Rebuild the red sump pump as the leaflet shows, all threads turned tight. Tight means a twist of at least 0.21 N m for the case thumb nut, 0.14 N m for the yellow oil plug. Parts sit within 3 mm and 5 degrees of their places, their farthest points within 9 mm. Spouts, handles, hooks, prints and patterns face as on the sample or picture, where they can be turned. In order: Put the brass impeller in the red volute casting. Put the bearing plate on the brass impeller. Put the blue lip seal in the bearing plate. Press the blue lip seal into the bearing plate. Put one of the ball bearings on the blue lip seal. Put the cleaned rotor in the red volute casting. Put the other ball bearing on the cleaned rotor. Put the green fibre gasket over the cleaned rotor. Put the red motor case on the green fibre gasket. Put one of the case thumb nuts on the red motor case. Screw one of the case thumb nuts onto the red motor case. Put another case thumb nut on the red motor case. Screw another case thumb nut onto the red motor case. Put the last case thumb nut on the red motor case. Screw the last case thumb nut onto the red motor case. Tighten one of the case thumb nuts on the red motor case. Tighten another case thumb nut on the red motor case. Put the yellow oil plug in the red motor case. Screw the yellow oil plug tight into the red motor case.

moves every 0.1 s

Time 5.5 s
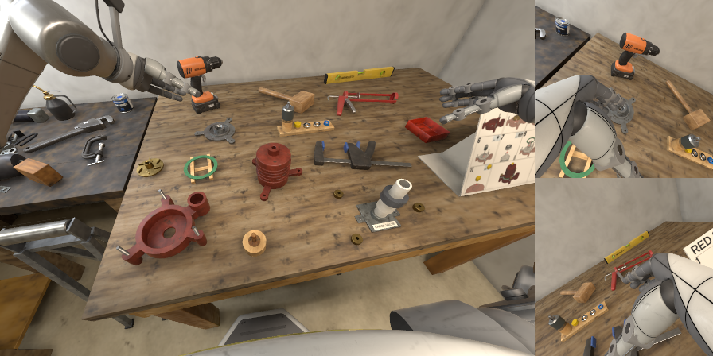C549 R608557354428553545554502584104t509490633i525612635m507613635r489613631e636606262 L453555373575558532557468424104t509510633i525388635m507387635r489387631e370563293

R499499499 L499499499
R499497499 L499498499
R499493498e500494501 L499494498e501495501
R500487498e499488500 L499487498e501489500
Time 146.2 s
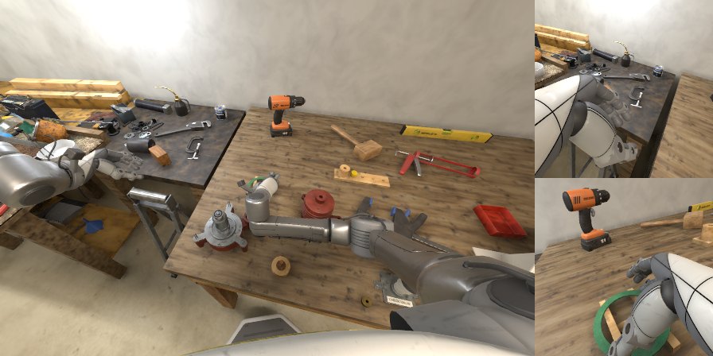C549 R495663384462571559578490562104t509488632i525623628m506623629r488613632e574624304 L406605350554577534553500415034t514474634i526424635m507424636r489457571e347548239

R501485499r501500499
R501486499r501503499e502495505
R501489499r500503499
R502494499
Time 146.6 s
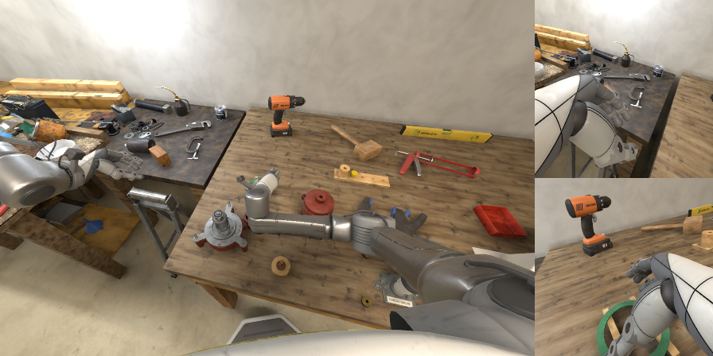C549 R495658384462571559578490562104t509490633i525623628m506623629r489613631e575623305 L406605350554577534553500415034t514474634i526424635m507424636r489457571e347548239

Rr499501500
R501499499
hold
R500497498
R499490495501498500500
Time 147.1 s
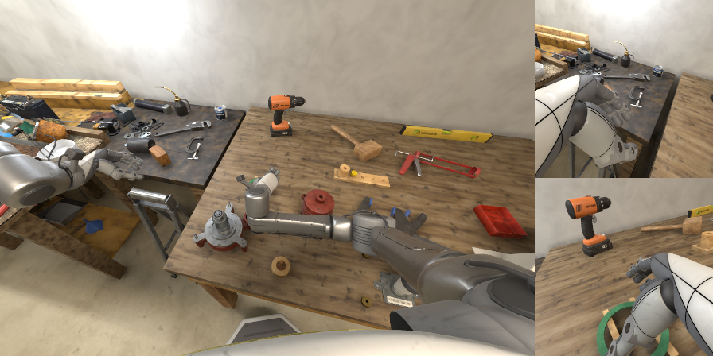C549 R495657384462571559578490562104t509490633i525623628m506623629r488615631e575623305 L406605350554577534553500415034t514474634i526424635m507424636r489457571e347548239

R497480492501496501500
R494470488501495501500e505494506
R492462485501495501500e504491509
R492459484500494501500e503491509
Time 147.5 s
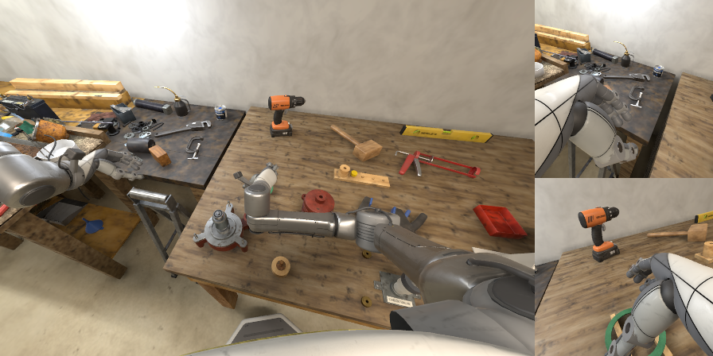C549 R492645379457570558574490567104t509490633i525623628m506623629r488615631e577621307 L406605350554577534553500415034t514474634i526424635m507424636r489457571e347548239

R491459484500494501500e501491509
R491460484501494501500e499491510
R490461483501493501500e498492510
R488465478501493501500e494494508
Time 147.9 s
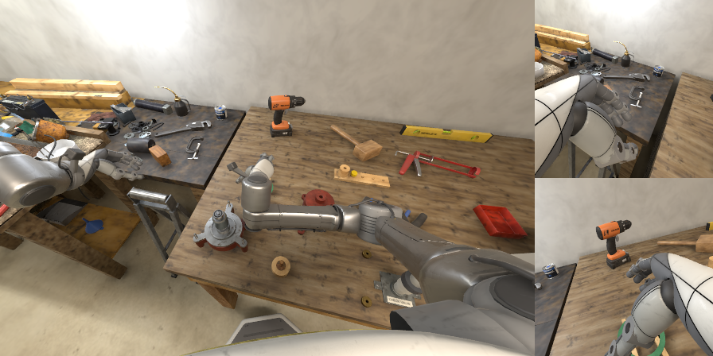C549 R487627372451569553567491574104t509490633i525623628m506623629r488615631e578617311 L406605350554577534553500415034t514474634i526424635m507424636r489457571e347548239

R485471473501493501500e490497505
R480481467501493501500e487501501
R478491464501493501500e484505498
R478497463501494501500e483507495
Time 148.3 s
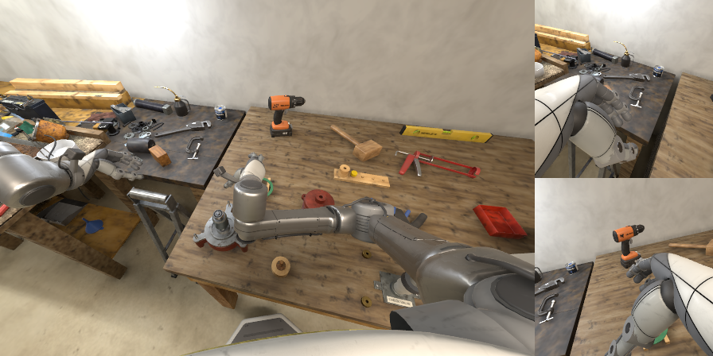C549 R479619360445568550560490579104t509490633i525623628m506623629r488615631e572617311 L406605350554577534553500415034t514474634i526424635m507424636r489457571e347548239

R477500462500494501500e482508494
R477500462500493501500e481508494
R478500463500493501500e481508493
R480502466500494501500e483507493
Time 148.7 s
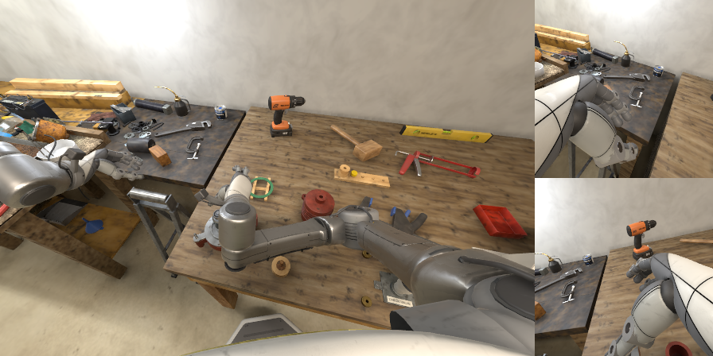C549 R467619342440566544551490585104t509490633i525623628m506623629r488615631e564621309 L406605350554577534553500415034t514474634i526424635m507424636r489457571e347548240

R483506471500495501500e486507493
R490511482500497501500e494506494
R497512492
R500507497
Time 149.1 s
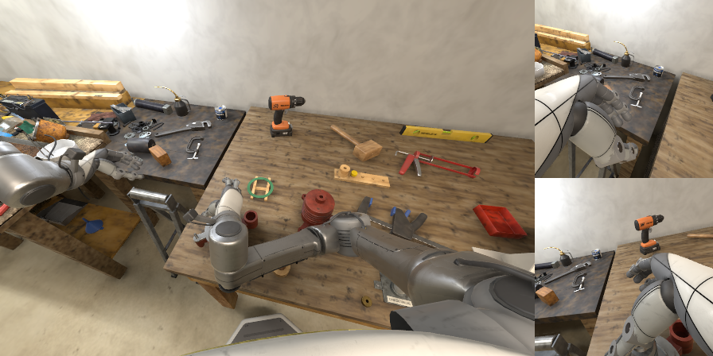C549 R462623334437566541548490587104t509490633i525623628m506623629r488615631e561624306 L406605350554577534553500415034t514474634i526424635m507424636r489457571e347548240

hold
R501500499500499500500
hold
R502499499
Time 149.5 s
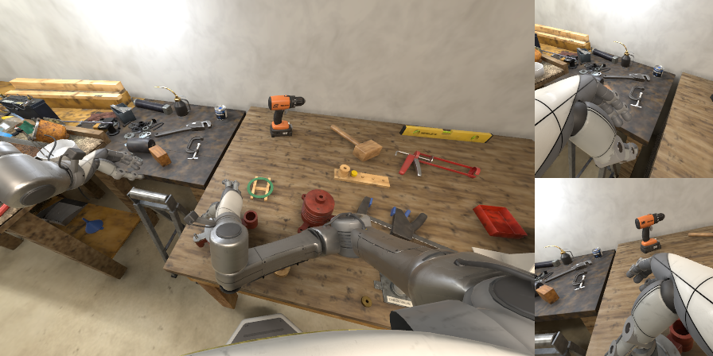C549 R461624334437566541547491588104t509490633i525623628m506623629r488615631e561624305 L406605350554577534553500415034t514474634i526424635m507424636r489457571e347548240

R502497500t499492495i500497502m500497502r500506496
R503491502500501500500t499488494i500501500m500501500r500510493
R506485507500502500500t499489494m500502499
R514487519500504500500e506492509
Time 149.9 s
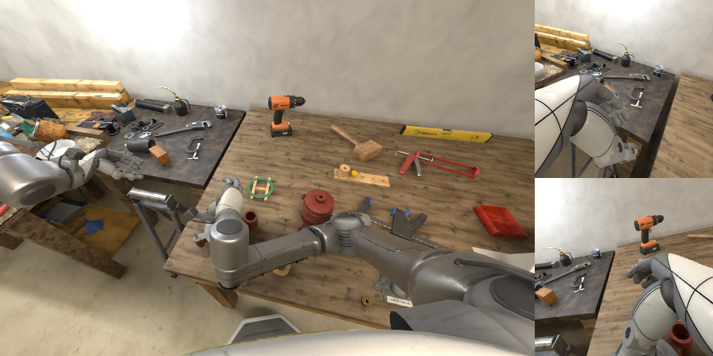C549 R463620335437566542548491587104t508481628i525623629m506624629r488623625e561623306 L406605350554577534553500415034t514474634i526424635m507424636r489457571e347548240

R522492531500506499500i500501499m500501499e515490511
R526496537499507499500e519491509
R528498540500507499500t500499500e519491508
R528499540500508499500e519491508
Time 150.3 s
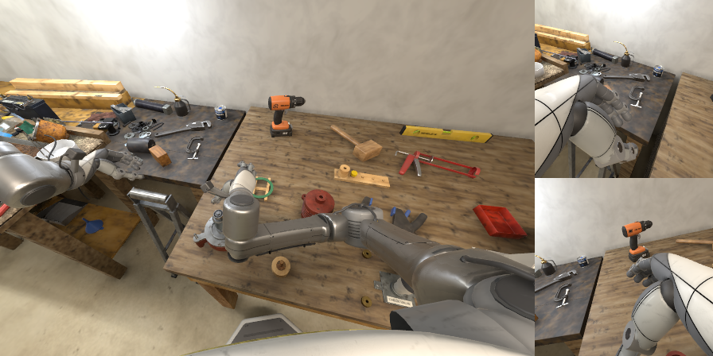C549 R473619351442567547556491582104t507478627i525624628m506625628r488625624e569619310 L406605350554577534553500415034t514474634i526424635m507424636r489457571e347548240

R527501539500508499500e516491507
R526507538500508499500e515493504
R524515535500508499500e512496501
R521526530499509499500e508501497
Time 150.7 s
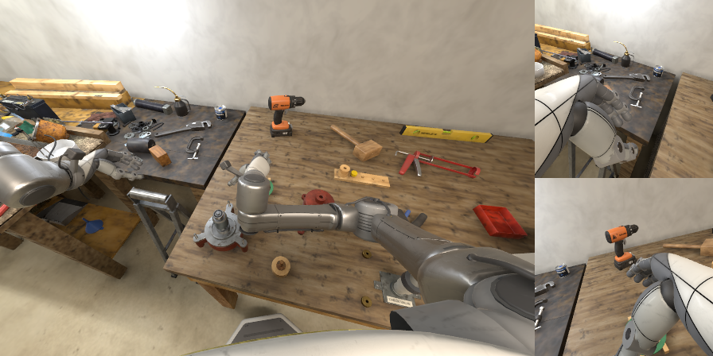C549 R484622369449568552565490575104t507478627i525624628m506625628r488625624e576616312 L406605350554577534553500415034t514474634i526424635m507424636r489457571e347548239

R518536524499509499500e503506494
R515540520500508499500e501508492
R513539518500507499500e498508492
R511534515500506499500e496506494
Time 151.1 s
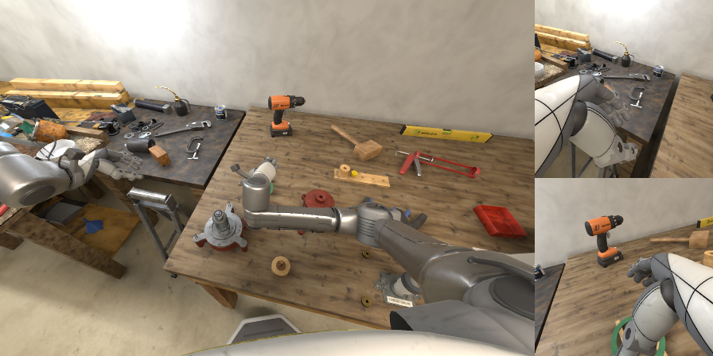C549 R491639379457570557574490567104t507478627i525624628m506625628r488625624e577619308 L406605350554577534553500415034t514474634i526424635m507424636r489457571e347548239

R510529512499505499500e495505496
R508521508499504500500e496503498
R506513505500503500500
R503505502
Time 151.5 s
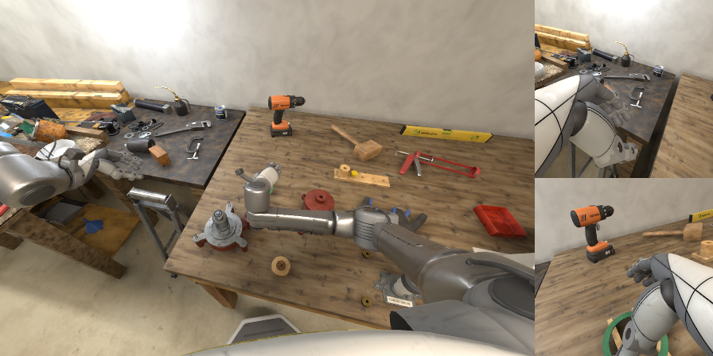C549 R495649384461571559578490562104t507478627i525624628m506625628r488625624e576621307 L406605350554577534553500415034t514474634i526424635m507424636r489457571e347548239

hold
R501499499
hold
R501500499
R501506499
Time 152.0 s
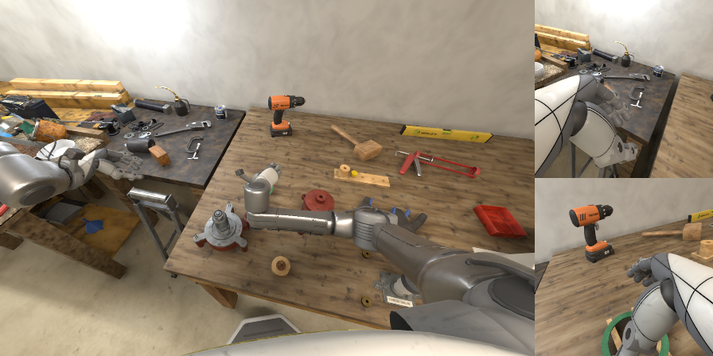C549 R495650384462571559578490562104t507478627i525624628m506625628r488625624e575621307 L406605350554577534553500415034t514474634i526424635m507424636r489457571e347548239

R500513499
R499519498
R500523498e495504496
R500521498
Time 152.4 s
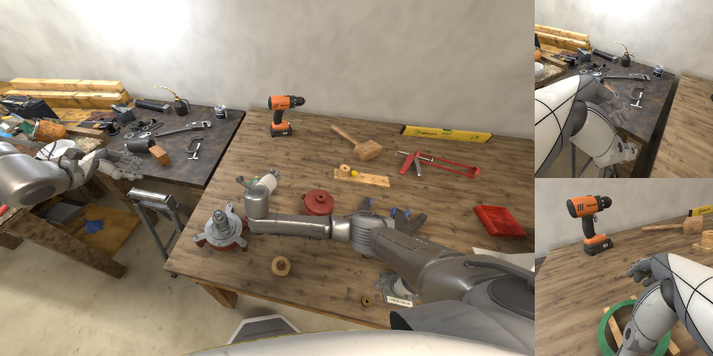C549 R494658384462571559578490562104t507478627i525624628m506625628r488625624e574623305 L406605350554577534553500415034t514474634i526424635m507424636r489457571e347548239

R501518499
R501514499
R501509499
R501504499
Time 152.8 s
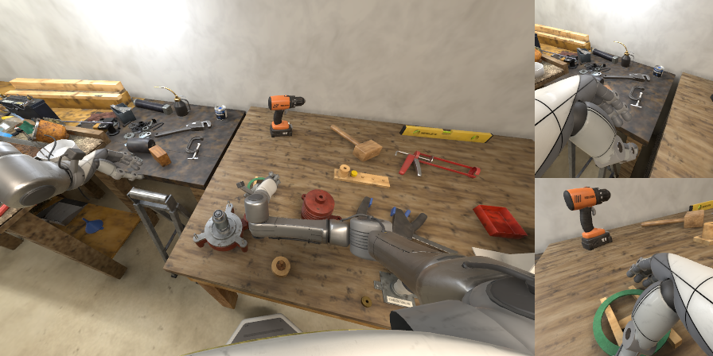C549 R494665384462571559578490562104t507478627i525624628m506625628r488625624e573625303 L406605350554577534553500415034t514474634i526424635m507424636r489457571e347548239

hold
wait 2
Rt501505503r500498502
Rt501509504
Rt501509504
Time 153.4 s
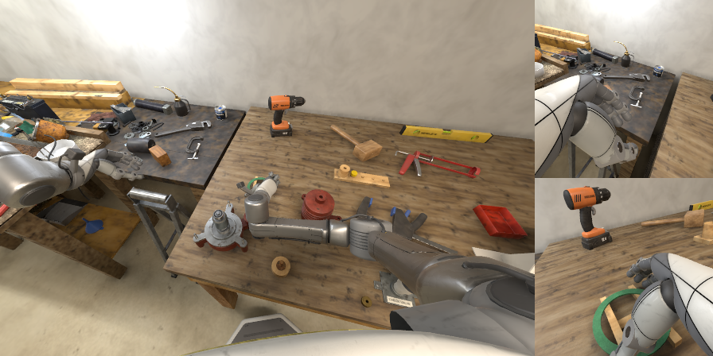C549 R494665384462571559578490562104t508483630i525624628m506625628r488623626e573625303 L406605350554577534553500415034t514474634i526424635m507424636r489457571e347548239

Rt501507503r500498502
Rt501505502
Rr500498502
Rr500498502
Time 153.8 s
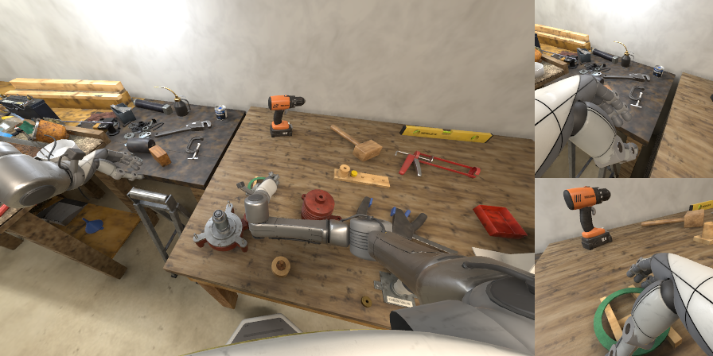C549 R494665384462571559578490562104t509489632i525624628m506625628r488622627e573625303 L406605350554577534553500415034t514474634i526424635m507424636r489457571e347548239

Rr500497502
Rt500501501r500496502
Rt500501501r500495502
Rr500495502
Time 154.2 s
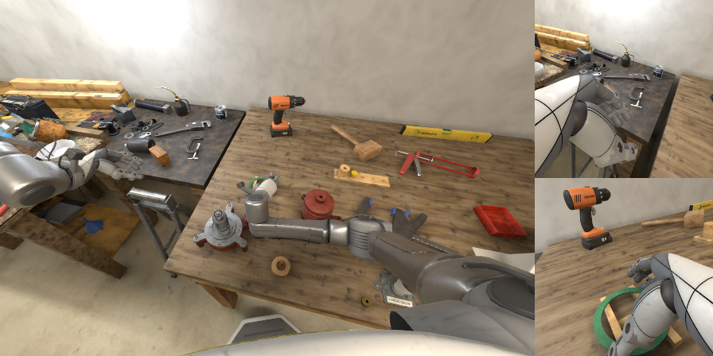C549 R494665384462571559578490562104t509489633i525624628m506625628r488618630e573625303 L406605350554577534553500415034t514474634i526424635m507424636r489457571e347548239

Rt500499500r500494502
R501498499t500496499
R501496499t499495498r501494501
R501493499t499495498r501494501
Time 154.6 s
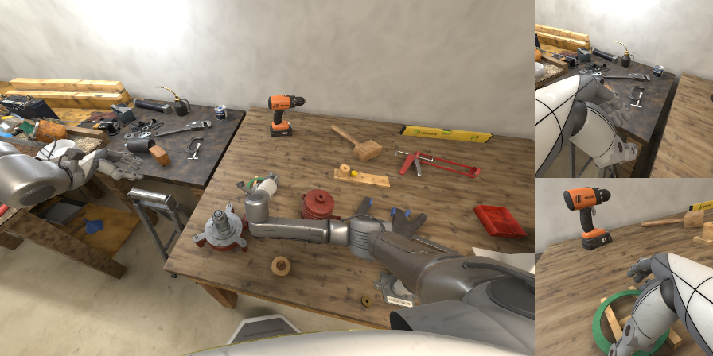C549 R494664383462571559578490562104t508484631i525624628m506625628r489613631e573625303 L406605350554577534553500415034t514474634i526424635m507424636r489457571e347548239

R501488499t500498499r501495501e501496505
R501485499t501504502r501497501e501495506
R501485499e501496505
R501488500
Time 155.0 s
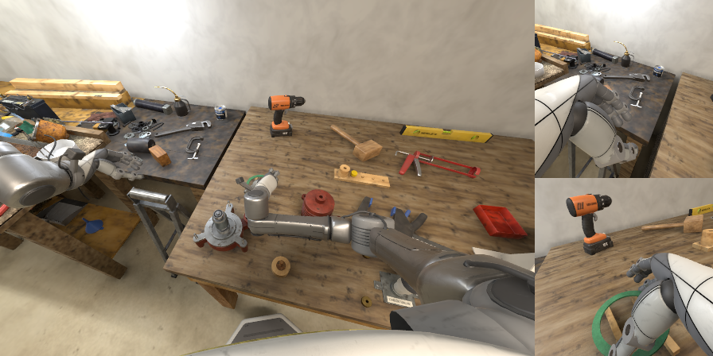C549 R494658383461571559578490562104t508484631i525624628m506625628r490612632e574623305 L406605350554577534553500415034t514474634i526424635m507424636r489457571e347548239

R501493499
Rt500502501r499502500
Rr498503499
Rr497503499
